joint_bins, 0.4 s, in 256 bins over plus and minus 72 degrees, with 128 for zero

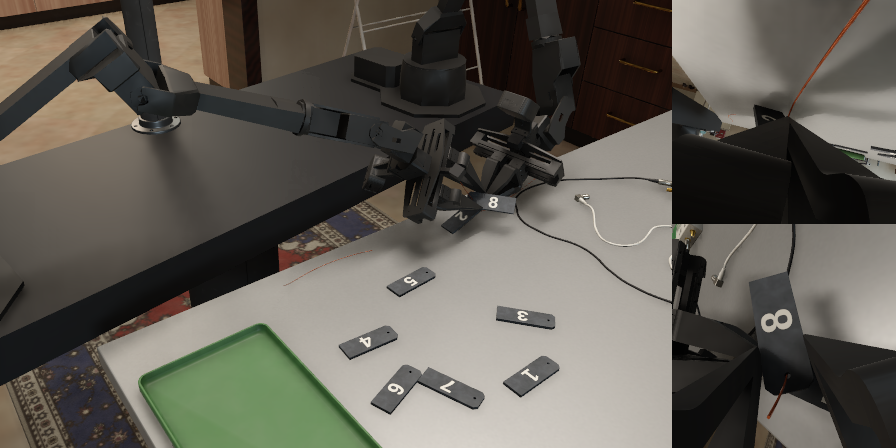R joints 66 57 53 -20 18 -112, 371 188 48, 41 69 -60, 39 -73 -57, 24. L joints 14 26 128 87 56 -149, 366 221 26, -1 -85 -52, 100 0 -1, 0. Camera 824 -529 535, -61 58 -54, 69 72 0

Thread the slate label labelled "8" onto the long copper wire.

128 129 127 128 127 129 52 128 128 128 128 128 128 0
